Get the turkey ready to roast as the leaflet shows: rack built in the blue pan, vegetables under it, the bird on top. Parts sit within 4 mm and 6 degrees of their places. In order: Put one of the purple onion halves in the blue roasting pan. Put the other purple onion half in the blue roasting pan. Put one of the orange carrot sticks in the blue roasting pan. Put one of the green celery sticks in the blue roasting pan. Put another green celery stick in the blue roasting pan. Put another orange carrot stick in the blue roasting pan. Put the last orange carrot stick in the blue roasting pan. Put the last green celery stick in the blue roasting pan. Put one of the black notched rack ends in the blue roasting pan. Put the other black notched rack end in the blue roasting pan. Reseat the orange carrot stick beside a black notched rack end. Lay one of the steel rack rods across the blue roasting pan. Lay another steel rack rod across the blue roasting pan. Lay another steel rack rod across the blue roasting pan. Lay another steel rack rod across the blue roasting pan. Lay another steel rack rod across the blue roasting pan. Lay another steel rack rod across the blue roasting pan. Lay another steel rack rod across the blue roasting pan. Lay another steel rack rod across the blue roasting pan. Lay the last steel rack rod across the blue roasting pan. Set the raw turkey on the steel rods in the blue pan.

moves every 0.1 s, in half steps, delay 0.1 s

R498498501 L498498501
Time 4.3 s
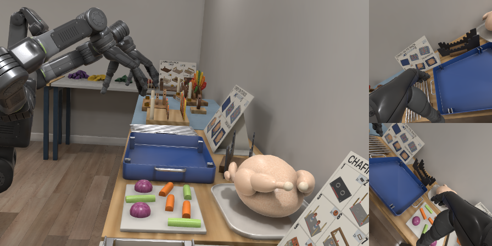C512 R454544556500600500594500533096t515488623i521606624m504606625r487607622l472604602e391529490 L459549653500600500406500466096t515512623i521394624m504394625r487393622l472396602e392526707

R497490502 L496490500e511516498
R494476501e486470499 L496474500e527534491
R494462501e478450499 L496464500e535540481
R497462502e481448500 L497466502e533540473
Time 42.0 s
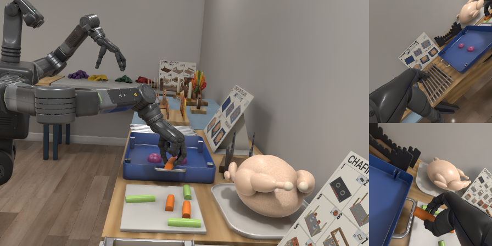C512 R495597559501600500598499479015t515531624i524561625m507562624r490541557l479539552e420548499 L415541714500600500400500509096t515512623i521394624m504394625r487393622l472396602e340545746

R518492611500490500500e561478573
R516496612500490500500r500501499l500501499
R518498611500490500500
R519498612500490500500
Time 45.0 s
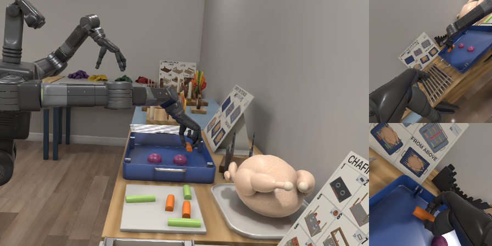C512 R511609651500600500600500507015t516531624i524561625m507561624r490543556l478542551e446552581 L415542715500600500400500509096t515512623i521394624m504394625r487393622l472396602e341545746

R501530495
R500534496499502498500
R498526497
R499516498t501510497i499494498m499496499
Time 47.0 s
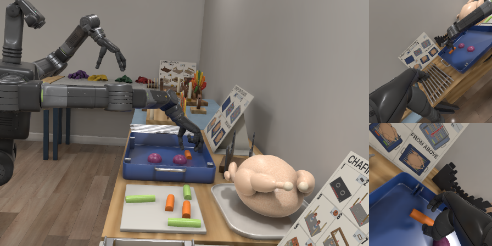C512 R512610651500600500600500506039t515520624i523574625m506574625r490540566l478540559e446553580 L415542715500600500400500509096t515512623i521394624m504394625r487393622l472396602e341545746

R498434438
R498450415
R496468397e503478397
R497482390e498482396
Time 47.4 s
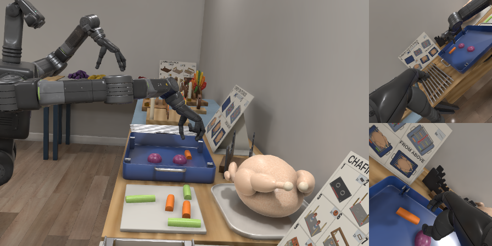C512 R511597639501600499600499506040t515519624i523574625m506574625r490540566l479539560e448545568 L415542715500600500400500509096t515512623i521394624m504394625r487393622l472396602e341545746

R495494388e493490399
R497496387
R495500384
R497498383
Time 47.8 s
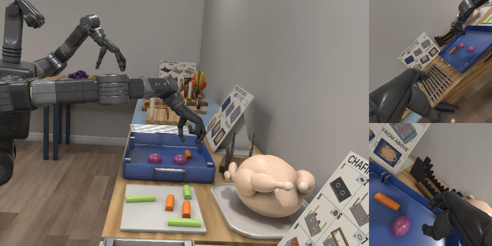C512 R511595617501600500600499506040t515519624i523574625m506574625r490540566l479539560e446543546 L415542715500600500400500509096t515512623i521394624m504394625r487393622l472396602e340545746

R496498385501502502500e468500409
R497498387
R494498386
R495500388
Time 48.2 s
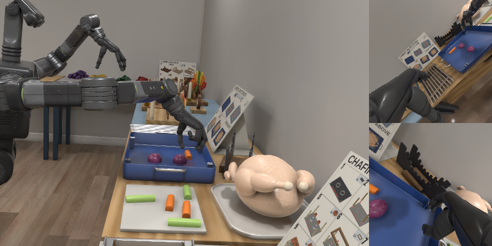C512 R511595593501600500600499505040t515519624i523574625m506574625r490540566l479539560e440543526 L415541714500600500400500509096t515512623i521394624m504394625r487393622l472396602e340544746

R497498387
R496498385
R494500386
R495502391
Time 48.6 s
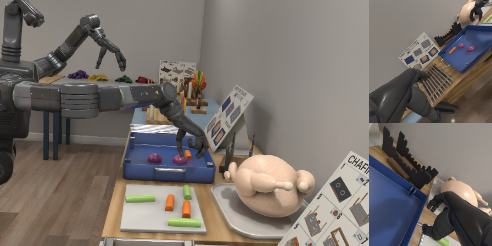C512 R510595570500600500600500505040t515519624i523574625m506574625r490540566l479539560e431547510 L415542714500600500400500509096t515512623i521394624m504394625r487393622l472396602e340544746

R496514397
R497526413
R498528438
R498522462
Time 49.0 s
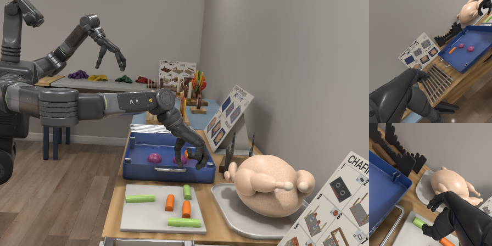C512 R509598549500600500600500505040t515519624i523574625m506574625r490540566l479539560e421550500 L415541714500600500400500509096t515512623i521394624m504394625r487393622l472396602e340544746

R499512482
hold
R498498501
hold
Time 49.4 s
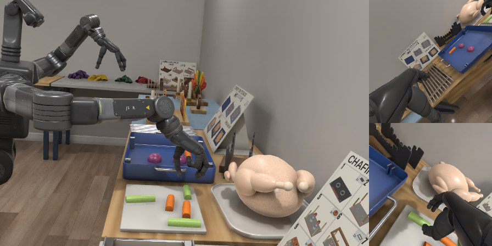C512 R509602544500600500600500505040t515519624i523574625m506574625r490540566l479539560e419551498 L415541714500600500400500509096t515512623i521394624m504394625r487393622l472396602e340544746

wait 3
R498498504
hold
hold
R498496501
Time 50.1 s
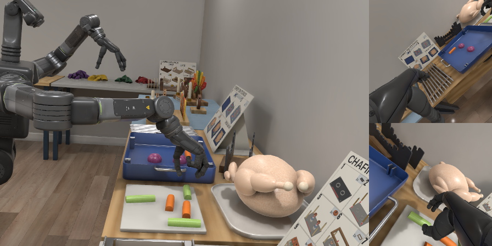C512 R509602544500600500600500505040t515519624i523574625m506574625r490540566l479539560e419551498 L415541714500600500400500509096t515512623i521394624m504394625r487393622l472396602e340544746

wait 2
R499508498
R499518498e499498498
R499534498e504500502
R499544498
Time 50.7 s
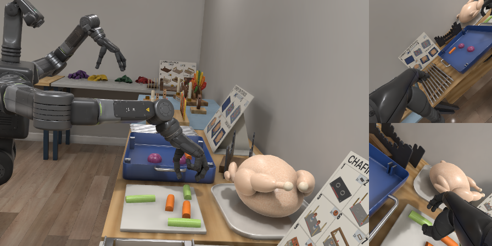C512 R509605544500600500600500505040t515519624i523574625m506574625r490540566l479539560e419551498 L415542714500600500400500509096t515512623i521394624m504394625r487393622l472396602e340545746

R499546498
R497540499
R498528501
R498518501
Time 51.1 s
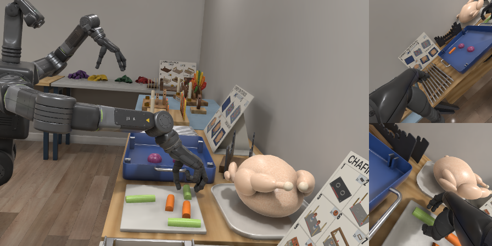C512 R509614544500600500600500505040t515519624i523574625m506574625r490540566l479539560e420553499 L415541714500600500400500509096t515512623i521394624m504394625r487393622l472396602e341545746

R498508501
hold
hold
Rt500502500i500497500m500497500
Rt500508500i500492500m500492500
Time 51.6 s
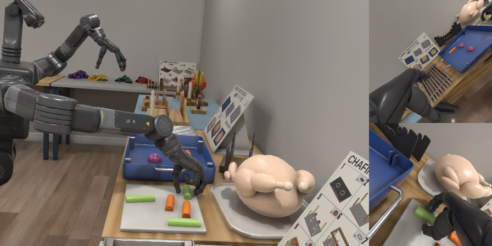C512 R509616544500600500600500505040t515519624i523574625m506574625r490540566l479539560e420554499 L415541714500600500400500509096t515512623i521394624m504394625r487393622l472396602e340545746

Rt500511500i500488500m500488500
Rt500510500i500488500m500488500
Rt500510500i500494500m500495500
Rt500499501i500495500m500495500
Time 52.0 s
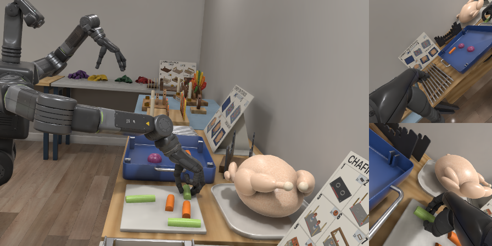C512 R509616544500600500600500505018t515529624i524563626m506562626r490540566l479539560e420554499 L415541714500600500400500509096t515512623i521394624m504394625r487393622l472396602e340545746

Rt500503499i500498499m500498499r500500499l500500499
Rt501508497i499495498m500495498r500500497l500500498
R499498498t502514496i499495498m500495497l501500497
R498490501t501513496r500500497
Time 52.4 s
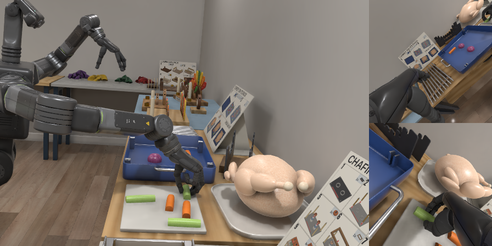C512 R509616544500600500600500505016t515530624i524561625m506561625r490540565l479539558e420554499 L415541714500600500400500509096t515512623i521394624m504394625r487393622l472396602e340545746

R498478501t501514496i499492498m500493497r500500497l501501497
R498458501r500500497
R498442504r500500497l500500498
R494430520r500500497l500500498
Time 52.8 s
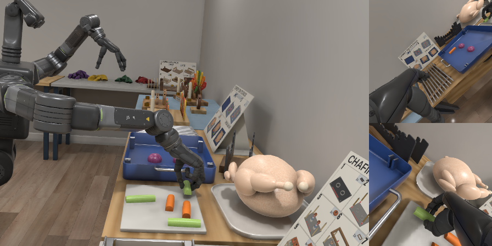C512 R509610544500600500600500505015t515531624i524561626m506561625r490540561l479540555e420553498 L415541714500600500400500509096t515512623i521394624m504394625r487393622l472396602e340545746

R490428541
R486436569r500501497l500501498e521476520
R482456590e530476531
R479474604e538480540
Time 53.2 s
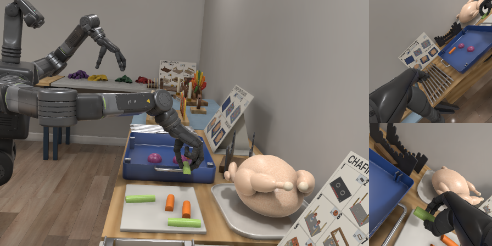C512 R507597554500600500600500505015t515531624i524561626m507561625r491541558l479540553e422549500 L415541714500600500400500509096t515512623i521394624m504394625r487393622l472396602e341545746

R478488611r499501499l500501499e543484549
R477496612e544484553
R477498612500498500500
R476498611r500501499l500501499
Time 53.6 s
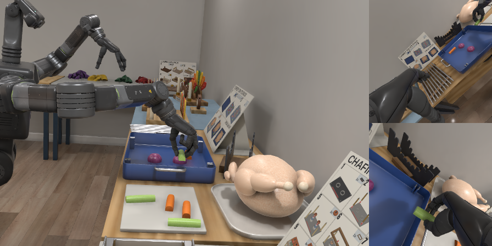C512 R503595577500600500600500505015t515531624i524561626m507561625r490542557l478541552e430546510 L415542714500600500400500509096t515512623i521394624m504394625r487393622l472396602e341545746

R475498613
R476496615e542488577
R478496611e537486580
R477498612e535490589
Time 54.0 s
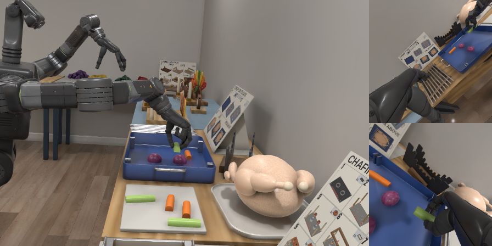C512 R498595601500600500600500506015t515531624i524561626m507561625r490542556l478542551e439544524 L415542714500600500400500509096t515512623i521394624m504394625r487393622l472396602e341545746

R476496611e530490592
R475500609e526494597
R477500609e521498600
R478514607500498500500e515504598
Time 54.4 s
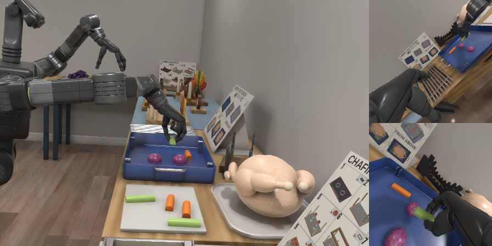C512 R494595624500600500600500506015t515531624i524561626m507561625r490542556l478542551e445541543 L415542715500600500400500509096t515512623i521394624m504394625r487393622l472396602e340545746

R479528597e509510593
R482544586
R485554572
R487550552
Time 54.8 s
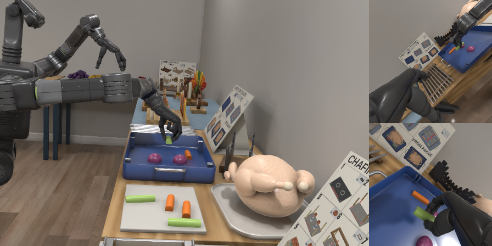C512 R490602644500600499600500507015t515531624i524561626m507561625r490542556l478542551e448543562 L415542715500600500400500509096t515512623i521394624m504394625r487393622l472396602e341545746

R491534531
R496514512
hold
R499496498
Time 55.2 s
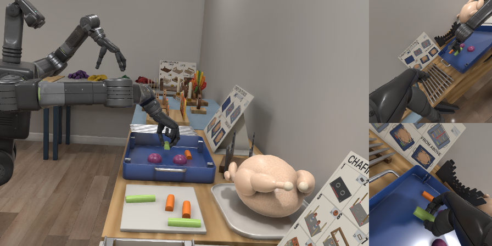C512 R489609650500600499600500507015t515531624i524561626m507561625r490542556l478542551e448548571 L415542715500600500400500509096t515512623i521394624m504394625r487393622l472396602e341545746

hold
hold
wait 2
R500498496
hold
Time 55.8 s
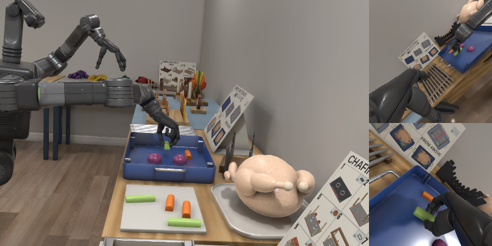C512 R489609650500600500600500507015t515531624i524561626m507561625r490542556l478542551e448548571 L415542715500600500400500509096t515512623i521394624m504394625r487393622l472396602e341545746

Rt502514496r500501500
R498498497
hold
hold
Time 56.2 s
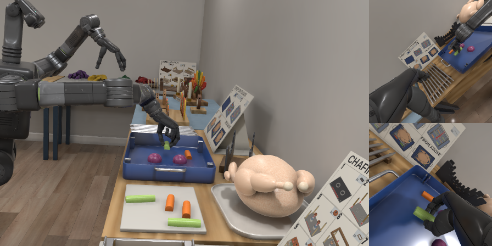C512 R489609650500600500600500507015t515531624i524561626m507561625r490543556l478542551e448548570 L415542715500600500400500509096t515512623i521394624m504394625r487393622l472396602e341545746

R499502498
R499510498
R501520497
R500528496502500499500
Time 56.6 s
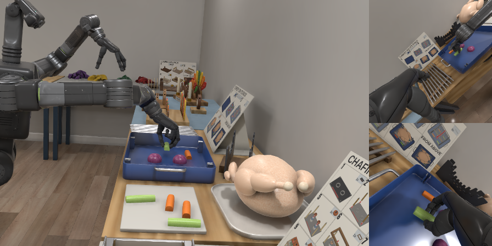C512 R489611650500600500600500507015t515531624i524561626m506561625r490543556l478542551e448549571 L415542715500600500400500509096t515512623i521394624m504394625r487393622l472396602e341545746

R500528496
R498524497
R499516498
R499508498t502510497i499494498m499495498
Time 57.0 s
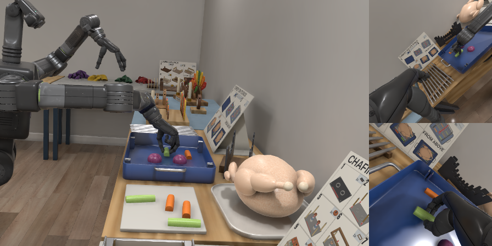C512 R489616649500600500600500507015t515531624i524561626m506561625r490543556l478542551e448553570 L415542715500600500400500509096t515512623i521394624m504394625r487393622l472396602e341545746

Rt501504499i500498499m500498499
Rt500499500i500501500m500501500
R499498498t500499500i500501500m500502500
Rt500498500i500502500m500502500e499494503
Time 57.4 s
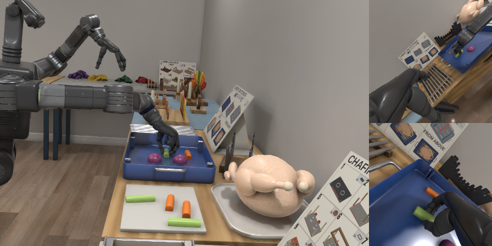C512 R489617650500600500600500507018t516529624i524562626m506562625r490543556l478542551e448553571 L415542715500600500400500509096t515512623i521394624m504394625r487393622l472396602e341545746

Rt500498500i500503500m500502500
Rt500495500i500507500m500506500r500499501l500499501
Rt500495500i500507500m500507500r500500503l501498504
Rr500499504l500499503
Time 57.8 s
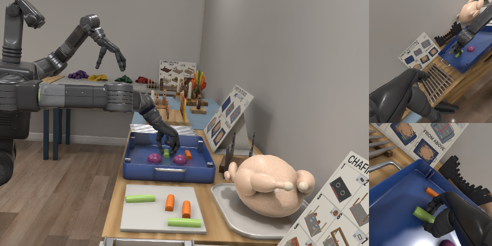C512 R489617650500600500600500507026t515526624i524567626m506566625r490543557l478542551e448553571 L415542715500600500400500509096t515512623i521394624m504394625r487393622l472396602e341545746

Rr500497505l501498505
Rt500499500i500502500m500502500r500498506l500499503
R498490497t500496500i500504500m500504500l500500503
R498478497r500501503l500500502
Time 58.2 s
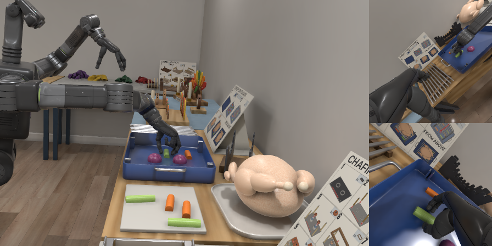C512 R489617650500600500600500507033t515523624i524571626m506571625r490540563l478540556e448553571 L415542715500600500400500509096t515512623i521394624m504394625r487393622l472396602e341545746

R501456497500496500500r500500502
R500438496500492500500l500500501
R496426481500482500500l500500501
R494426464500472500500e499458440
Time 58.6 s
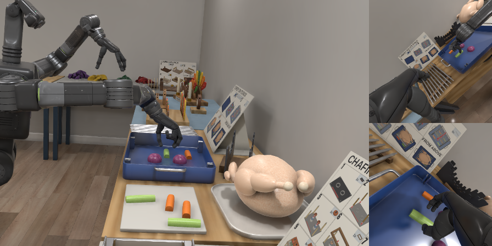C512 R489608649501600500599499511039t515519624i524574626m506574625r490540566l478540558e448549569 L415542715500600500400500509096t515512623i521394624m504394625r487393622l472396602e341545746

R492436437501464502500
R490452415501462502500
R488472400500460500500l501499501
R488486395500460500500
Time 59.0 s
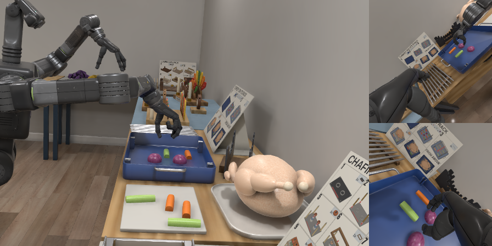C512 R487596636500600500594499535039t515519624i524574626m506574625r490540566l478540559e447543552 L415542715500600500400500509096t515512623i521394624m504394625r487393622l472396602e341545746

R486494392501458502500e464510375
R486498392501460502500e457508386
R486498392500460500500
R486498392500460500500
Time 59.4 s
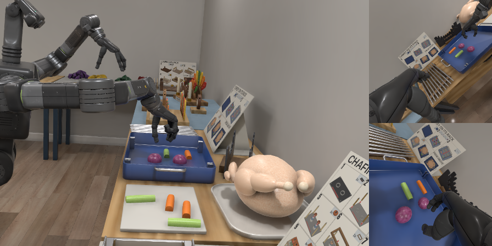C512 R485595614500600501579499561040t515519624i524574626m506574625r490540566l479539560e440544526 L415541715500600500400500509096t515512623i521394624m504394625r487393622l472396602e341545746

R488500391498458501500
R488498391498458501500
R486498392498458501500
R485498390501458502500
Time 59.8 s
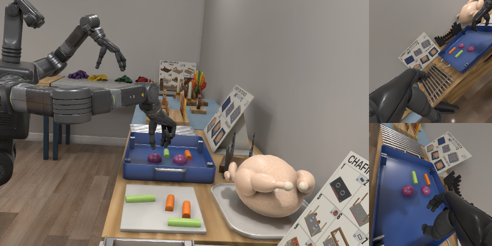C512 R482595591500600500558500581040t515519624i524574626m506574625r490540566l479539560e428548507 L415542714500600500400500509096t515512623i521394624m504394625r487393622l472396602e340545746

R486500392501460502500
R488500391500460500500
R487498393498458501500
R487498393498458501500
